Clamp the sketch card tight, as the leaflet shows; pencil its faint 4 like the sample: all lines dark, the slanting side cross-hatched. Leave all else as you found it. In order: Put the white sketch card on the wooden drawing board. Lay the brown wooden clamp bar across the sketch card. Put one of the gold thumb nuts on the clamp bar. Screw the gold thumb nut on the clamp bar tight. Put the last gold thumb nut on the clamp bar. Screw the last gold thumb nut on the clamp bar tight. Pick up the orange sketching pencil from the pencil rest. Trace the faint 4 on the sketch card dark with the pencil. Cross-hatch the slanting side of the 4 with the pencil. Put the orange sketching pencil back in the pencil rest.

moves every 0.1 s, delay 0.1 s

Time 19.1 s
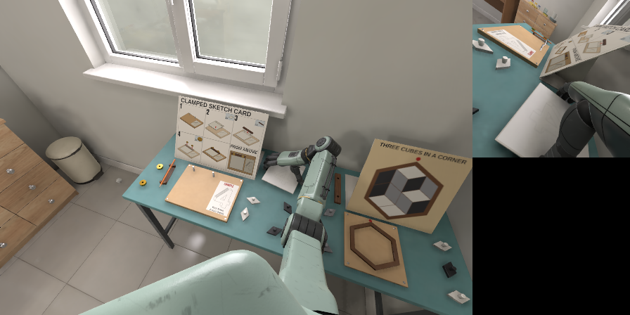C548 R554688391500600500415500552115t519466635i527647635m505647636r484647632e543638303 E568548

Rt501499500i500489508m500488508r500489508
Rt500495495i500499499m500486508
Rt500501499i500496501m500497500r500498501
Rt500509504i500494501m500496498r500497501
Rt500516508i500489505m500493500r500496501
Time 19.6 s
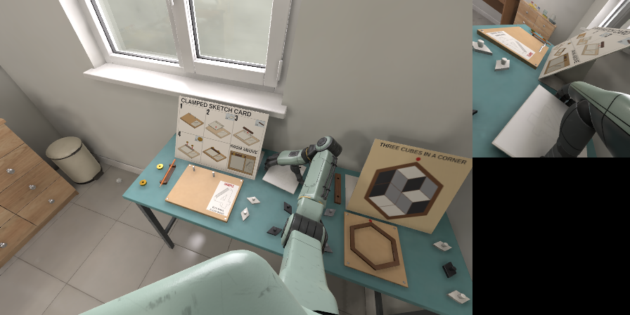C548 R554687391499600501415499552115t520466635i527639640m505641641r484637640e544638303 E568548

Rt500509505i500493504m500494502r500497501
Rt499507503i500492504r500496501
R500499499i500490504m500495502
R500495499t498506502
R500490500t497506502i500488504r501495502
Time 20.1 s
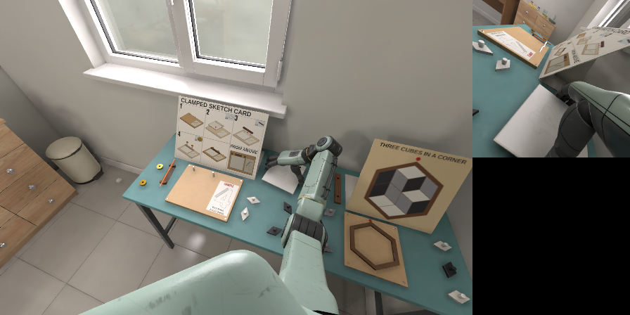C548 R554687391499600500415500552115t521472639i527639641m505637642r483637639e544638303 E568548

R501485500
R505479498t496506502i500487505m501496501r501494502
R509475497
R507483498
hold
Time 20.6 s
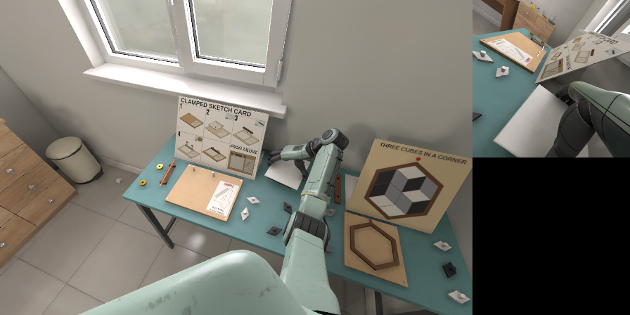C548 R556677390500600500415500552115t520473640i527639641m505637642r484637639e545637304 E568548

hold
hold
R494488489502502502500t497505501i500486505r500493503
R487476478504503505500
R482475472505502505500
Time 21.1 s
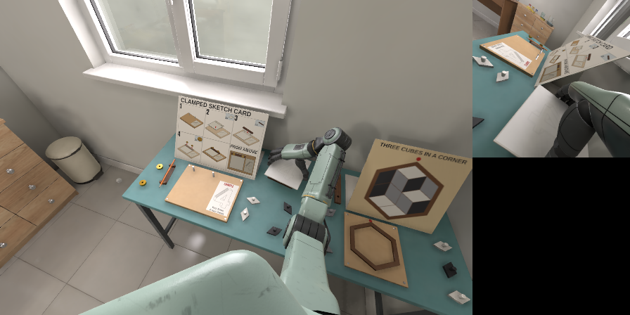C548 R554673386498600502416497554115t521473640i528639641m505637642r484637639e545638302 E568548

R477483470505502503500t496503501r500491503
R474490470505503502500
R468492470504502501500
R458491469504499500500
R449493472504497500500
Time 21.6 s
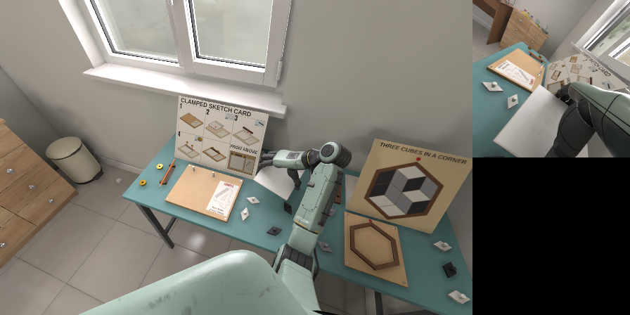C548 R539664371495599513418489556115t520473640i528638641m505637642r484637640e537653287 E568548

R445497479502495500500
R443501489499493500500
R442505498496491501500
R441507504494490501500
R442509508492491500500
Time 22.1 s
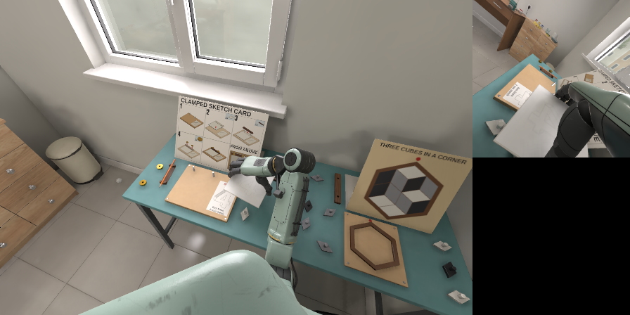C548 R509664365494599512412489546115t520473640i528638641m506637642r484637640e523660280 E568548

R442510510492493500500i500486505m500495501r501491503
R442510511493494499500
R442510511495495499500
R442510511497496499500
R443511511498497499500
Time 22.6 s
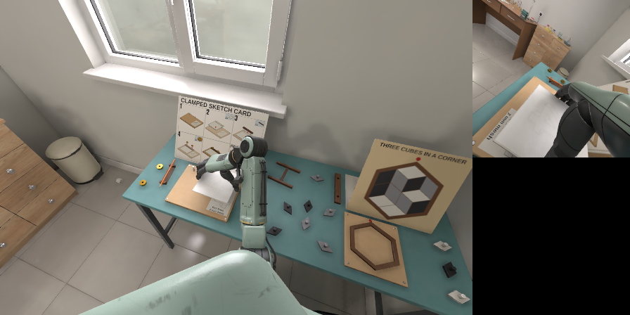C548 R477670370496600498407497536115t521473640i528638641m505637642r484637640e511656289 E568548

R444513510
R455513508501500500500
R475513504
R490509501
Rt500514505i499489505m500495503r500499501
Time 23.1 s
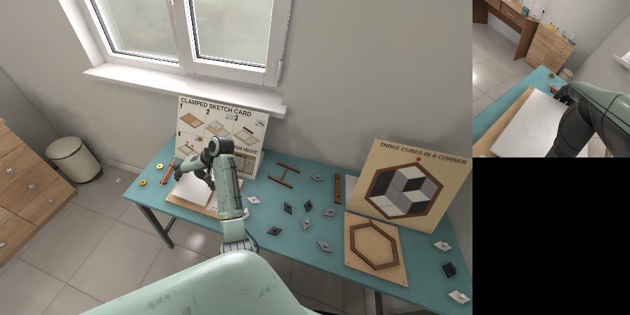C548 R455677374498600496406500534115t518475640i528629645m505633643r484630642e500653293 E568548

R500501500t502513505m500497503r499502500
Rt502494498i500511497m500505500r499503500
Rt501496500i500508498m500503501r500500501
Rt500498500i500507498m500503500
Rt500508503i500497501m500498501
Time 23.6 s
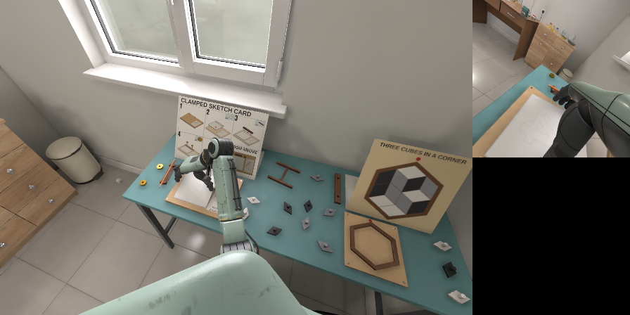C548 R455678374498600497406499534115t519478643i527633645m505634645r484632643e500654292 E568548

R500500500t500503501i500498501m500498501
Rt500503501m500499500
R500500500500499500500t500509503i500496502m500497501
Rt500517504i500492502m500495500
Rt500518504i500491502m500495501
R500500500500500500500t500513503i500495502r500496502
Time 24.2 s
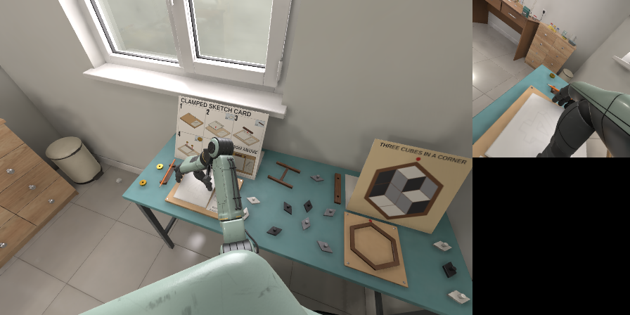C548 R455677374498600497406499534115t520486646i527627647m505630646r484631643e500653293 E568548

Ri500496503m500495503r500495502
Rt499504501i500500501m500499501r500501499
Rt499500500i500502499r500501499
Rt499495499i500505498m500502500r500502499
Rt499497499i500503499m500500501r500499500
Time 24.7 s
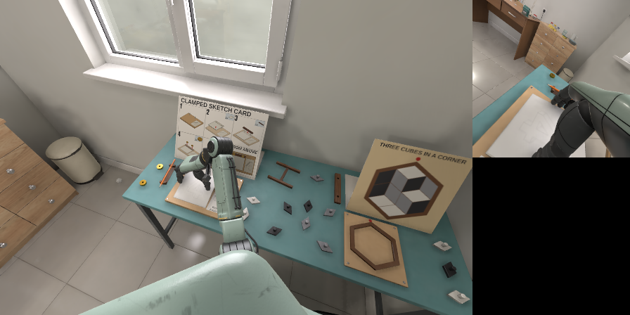C548 R455677374499600496406500534112t520493648i527622649m505627648r484630643e500653293 E568548

Rt499493499i500505498m500503499r500503498
Rt500484495i500514493m500512493r500511493
Rt501478488i500518488m500516489r500515490
Rt500479485i500520486m500518487r500516488
Rt498487489i500512490
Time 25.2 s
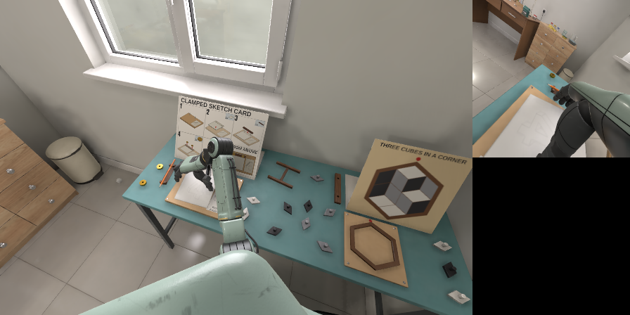C548 R455677374498600496406500534115t520476643i527637642m505638642r484640637e500653292 E568548

Rt499494494
hold
Rt502499499r500501499
R501501498505500498500t500500499
R502503495512501496500
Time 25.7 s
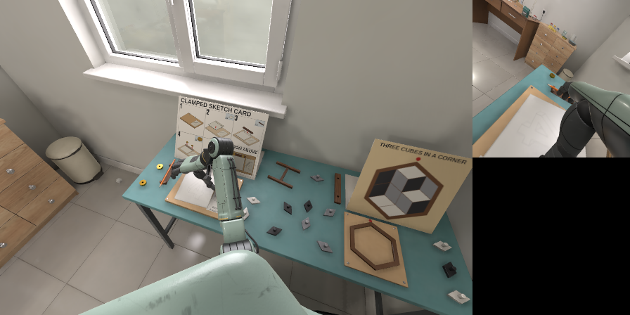C548 R455677374498600497406499534115t520463631i527649632m505649633r484650629e500653292 E568548

R503504493514501495500
R503505493514500495500
R503509497510500496500
R502515501
R500513503
